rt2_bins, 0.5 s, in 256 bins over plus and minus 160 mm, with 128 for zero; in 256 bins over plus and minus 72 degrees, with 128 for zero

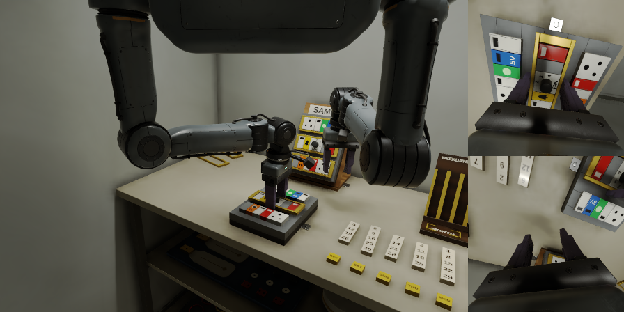R 331 -231 133, 0 0 -100, 0 100 0, 55. L 256 -49 59, 1 0 -100, -87 49 0, 58. Base. Camera -560 -12 500, 93 10 -35, 10 -99 -1

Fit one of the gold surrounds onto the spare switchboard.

0 128 128 128 128 128 128 107 128 128 126 128 128 128 58 128 128 128
